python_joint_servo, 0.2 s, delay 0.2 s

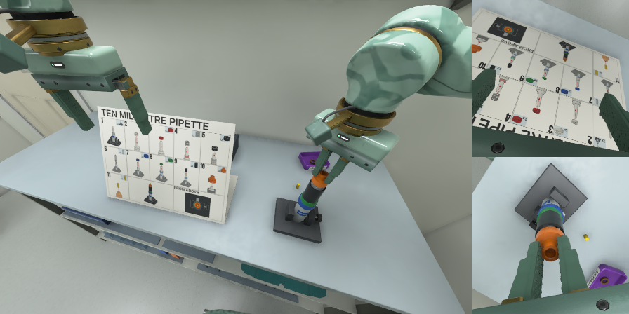R joints 125 42 -95 120 -105 110 -93, 414 -154 228, 0 0 -100, 71 71 0, 17. L joints 157 53 -119 113 164 -116 91, 413 261 320, 0 0 -100, 1 100 0, 110. Torso joints 248. Base. Camera 186 9 485, 71 7 -70, 10 -99 0
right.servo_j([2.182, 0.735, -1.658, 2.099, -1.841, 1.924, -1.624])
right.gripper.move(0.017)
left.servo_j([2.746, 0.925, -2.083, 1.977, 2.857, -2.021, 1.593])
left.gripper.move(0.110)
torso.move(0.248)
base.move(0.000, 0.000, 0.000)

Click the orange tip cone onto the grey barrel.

right.servo_j([2.163, 0.741, -1.664, 2.112, -1.855, 1.905, -1.610])
right.gripper.move(0.000)
